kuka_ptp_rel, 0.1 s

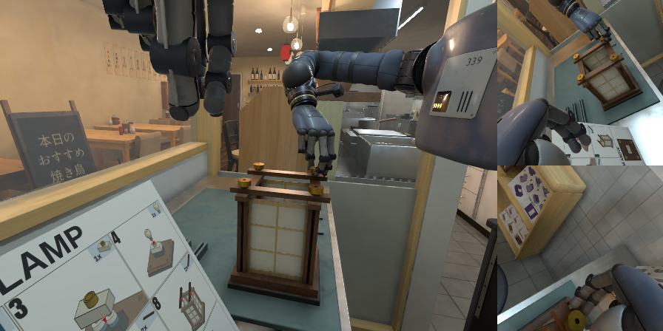R joints 101 42 -107 123 113 -46 -38, 358 -44 240, 1 -1 -100, -28 96 -1, 29, tips 15 25 124, 24 69 125, 6 69 125, -10 40 66, -22 39 60. L joints 88 60 -65 72 119 -102 -69, 521 370 384, 0 0 -100, 0 100 0, 20, tips 15 -29 124, 24 -65 125, 6 -64 125, -10 -40 66, -21 -39 60. Torso joints 760. Base. Camera 482 520 380, 4 -97 -24, -100 -5 2

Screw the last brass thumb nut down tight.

R: PTP_REL {A1 -0.85, A2 -3.15, A3 1.37, A4 -4.17, A5 4.81, A6 -6.66, A7 -11.46}
R: GRIP(29.0)
L: PTP_REL {A1 0.14, A2 -0.03, A3 0.03, A4 -0.19, A5 0.03, A6 -0.20, A7 -0.04}
L: GRIP(20.4)
SET_torso({t1 -1.4})
